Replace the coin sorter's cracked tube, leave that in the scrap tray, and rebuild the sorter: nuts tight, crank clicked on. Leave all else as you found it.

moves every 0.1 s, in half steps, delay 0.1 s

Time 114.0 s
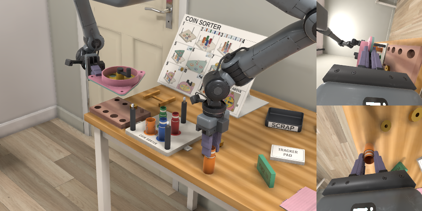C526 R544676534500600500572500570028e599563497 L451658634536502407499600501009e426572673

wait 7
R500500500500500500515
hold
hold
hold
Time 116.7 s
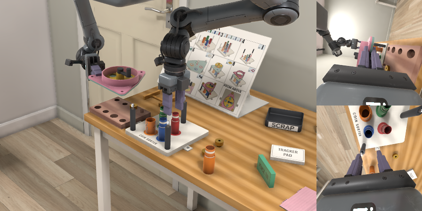C526 R512659573500600500572500570043e584568560 L451658634536502407499600501009e426572673

R434502577e429480593
R441520571
R452544559
R471556535
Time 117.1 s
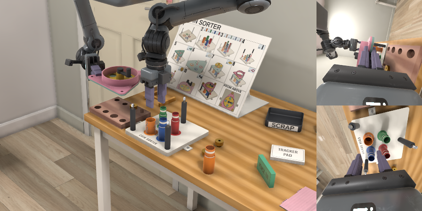C526 R500666588500600500572500569043e569568575 L451658634536502407499600501009e426572673

R487558514e479538485
R499548502
R502530499
R501514502
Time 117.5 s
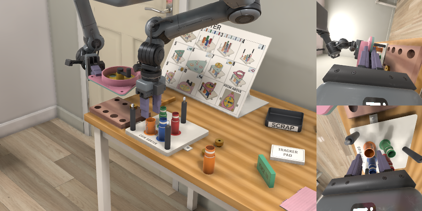C526 R499674588500600500572500570043e565574572 L451658634536501407499600501009e426572673

hold
hold
R502500499
hold
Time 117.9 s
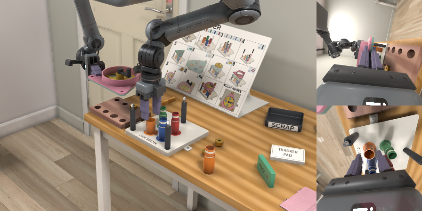C526 R499675588500600500572500570043e565575572 L451658634536502407499600501009e426572673

hold
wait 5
R500508500
R501516498
R499524498
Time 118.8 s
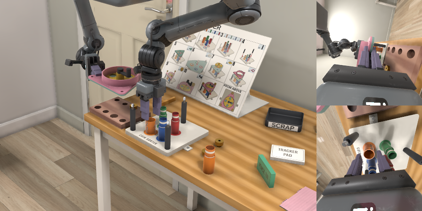C526 R500677588500600500572500569043e565575572 L451658634536502407499600501009e426572673

R500528500
R500524500
R498518501
R500510500
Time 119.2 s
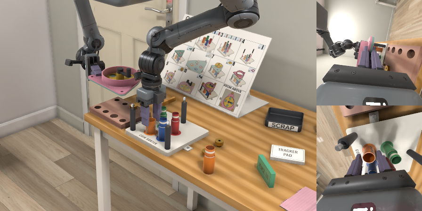C526 R500682588500600500572500569043e564577571 L451658634536502407499600501009e426572673

hold
hold
R501500502500500500497
R501500502500500500496
hold
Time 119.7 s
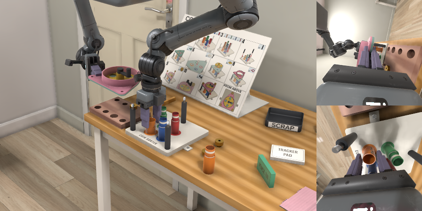C526 R500682588500600500572500570043e564577571 L451658634536502407499600501009e426572673

R500500500
R500500500500500500497
hold
R500500500500500500497
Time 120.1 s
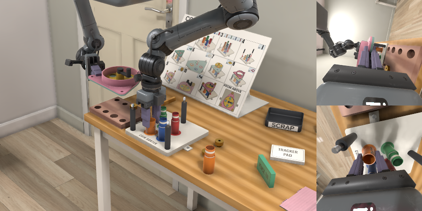C526 R500682588500600500572500570036e564577571 L451658634536502407499600501009e426572673

hold
hold
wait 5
R500490500
R500480500
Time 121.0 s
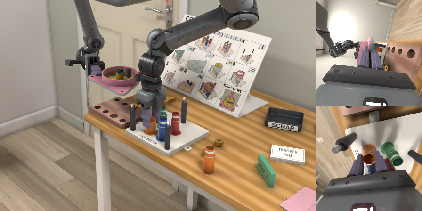C526 R500682588500600500572500570034e564577571 L451658634536502407499600501009e426572673

R501464502
R501448502
R498428501
R500410500
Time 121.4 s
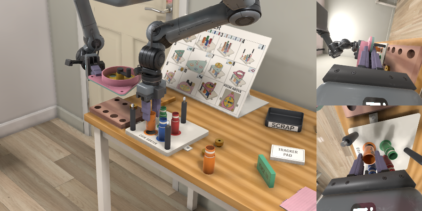C526 R500672588500600500572500570034e567573573 L451658634536502407499600501009e426572673

R511402503e520444528
R526408505499496498500e529436523
R559440510499490498500
R590474516500486500500
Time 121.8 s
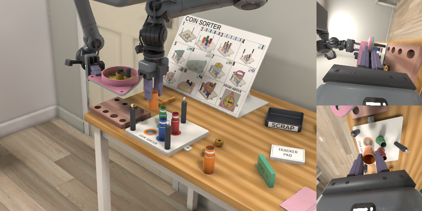C526 R503652589500600501570500571034e574560575 L451658634536502407499600501009e426572673

R605492518500484500500
R607498520500482500500
R605500520500482500500
R605502518500482500500
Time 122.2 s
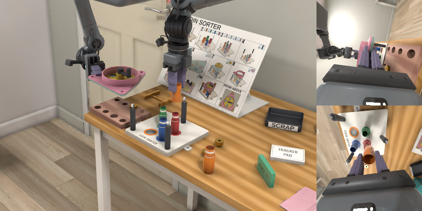C526 R527651593500600500560500580034e590552564 L451658634536502407499600501009e426572673

R605502518500482500500
R607500518500484500500
R607500520500484500500
R605504520500484500500
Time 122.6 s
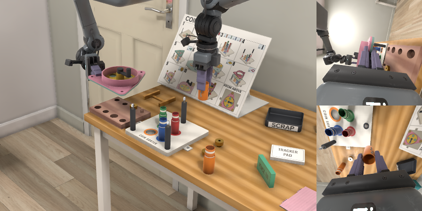C526 R550651597500600500550500587034e599545553 L451658634536502407499600501009e426572673

R605508518499486498500
R605512518499490498500
R603516519500492500500
R603518519502492499500
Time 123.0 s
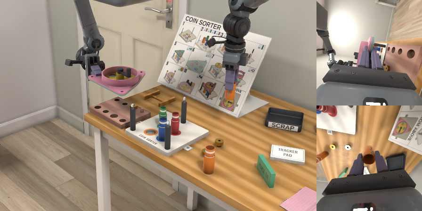C526 R574653601500600500541500591034e602542547 L451658634536502407499600501009e426572673

R603522519502494499500
R601528519
R601530519e491508519
R599532518e486508531
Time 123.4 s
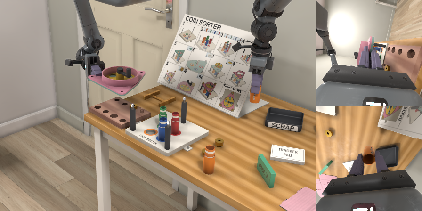C526 R597659606500600500538500592034e602543548 L451658634536502407499600501009e426572673

R599536518
R590544518
R563560511
R535574507
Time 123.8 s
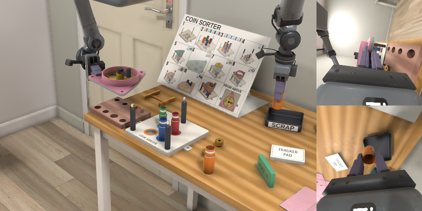C526 R617668610500600500538500593034e595551557 L451658634536502407499600501009e426572673

R513568503
R501550502
R500532500499500498500
R500520500
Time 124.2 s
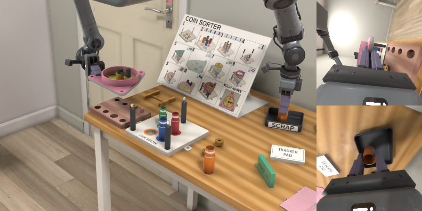C526 R620680610500600500538500593034e585563563 L451658634536502407499600501009e426572673

hold
hold
hold
hold
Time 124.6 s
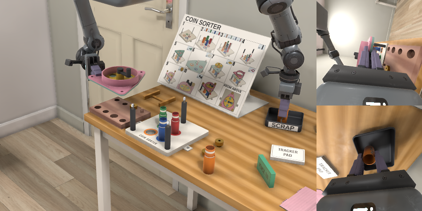C526 R620682610500600500538500593034e584564564 L451658634536502407499600501009e426572673

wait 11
R500502500500500500509
hold
R498500501
hold
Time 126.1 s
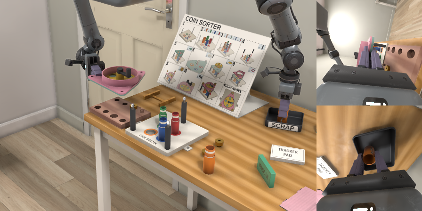C526 R620682610500600500538500593037e584564564 L451658634536502407499600501009e426572673

hold
hold
hold
R500494500
R500484500
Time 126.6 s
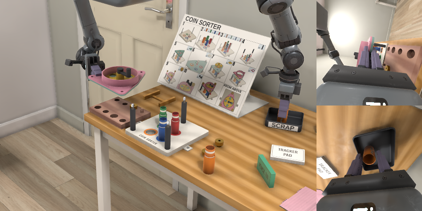C526 R620681610500600500538500593043e585563563 L451658634536502407499600501009e426572673

R502466499
R502446499
R491436490
R471436471
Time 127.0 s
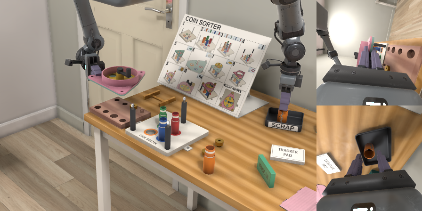C526 R619671609501600500538499593043e594553557 L451658634536502407499600501009e426572673

R450454450
R434482436
R424500428
R421502427
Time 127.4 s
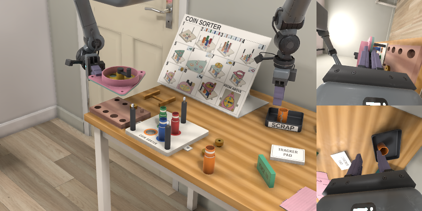C526 R606665596501600500538499593043e604544541 L451658634536501407499600501009e426572673

R423500426501502502500
R425500426499504502500
R425502426499506502500
R425502428500508500500
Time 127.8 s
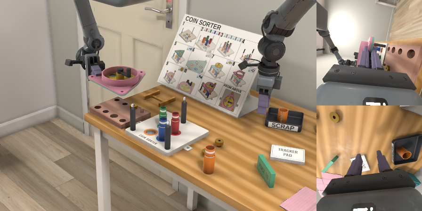C526 R587665577500600500541500591043e607544528 L451658634536502407499600501009e426572673

R425500428500512500500
R425500426500514500500
R425502426500516500500e495526439
R425502428499520502500e491530440
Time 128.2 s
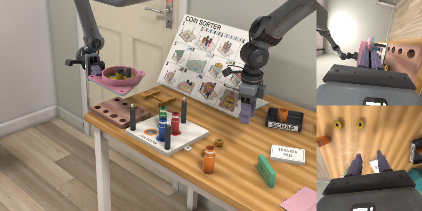C526 R573665562501600501550499587043e607547516 L451658634536502407499600501009e426572673

R425500428499522502500e492522450
R427500427500520500500e490522451
R427500425500520500500e483530440
R427500427500520500500e479530440
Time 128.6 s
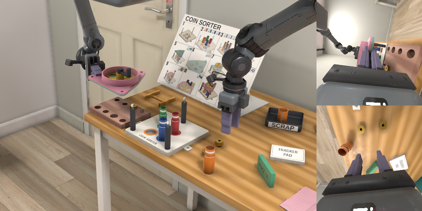C526 R556665546500600500563500577043e605553504 L451658634536502407499600501009e426572673

R436506437500518500500e482524457
R449516452500514500500e483524468
R467522470500510500500e484524471
R485524485e488518480
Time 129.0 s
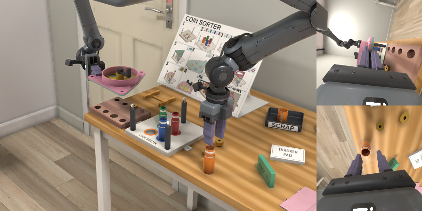C526 R545668534500600500572500570043e601559495 L451658634536502407499600501009e426572673

R499516496e493510491
R501506502
hold
hold
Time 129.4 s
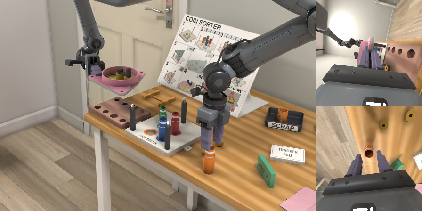C526 R545670534500600500572500570043e600560495 L451658634536502407499600501009e426572673

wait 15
R499510502
R497522505
R497530503
R500534500
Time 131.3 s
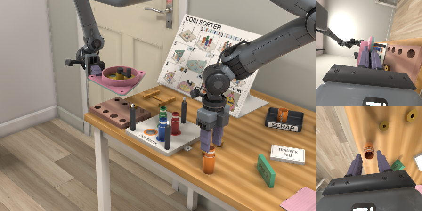C526 R544674535500600500572500570043e599563496 L451658634536502407499600501009e426572673

R500534500
R501532502
R501530502
R500524500
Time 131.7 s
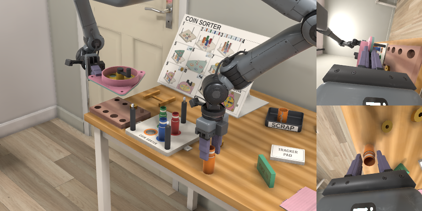C526 R544681535500600500572500570043e598566498 L451658634536502407499600501009e426572673

R500512500
hold
hold
R500500500500500500497
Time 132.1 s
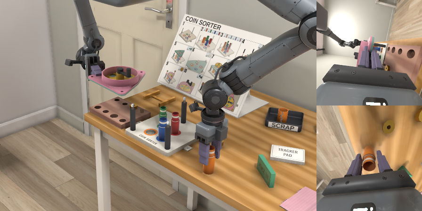C526 R544683535500600500572500570043e597567499 L451658634536502407499600501009e426572673

R500500500500500500496
hold
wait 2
R500500500500500500497
hold
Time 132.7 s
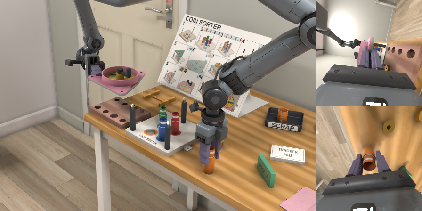C526 R544683534500600500572500570036e597567499 L451658634536502407499600501009e426572673

R500500500500500500497
hold
hold
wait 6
R499490502
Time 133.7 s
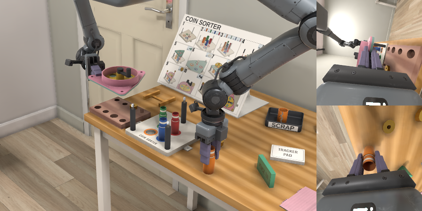C526 R544683534500600500572500570034e597567499 L451658634536502407499600501009e426572673

R499478502
R500456500
R502436499
R501418502
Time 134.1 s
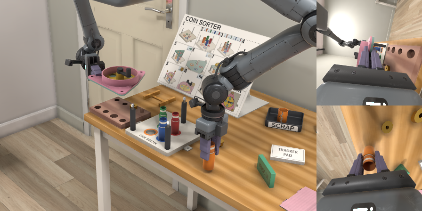C526 R544676534500600500572500570034e599562496 L451658634536502407499600501009e426572673

R494406508
R478410525e517486539
R463424544e516512593
R450450566e502538641
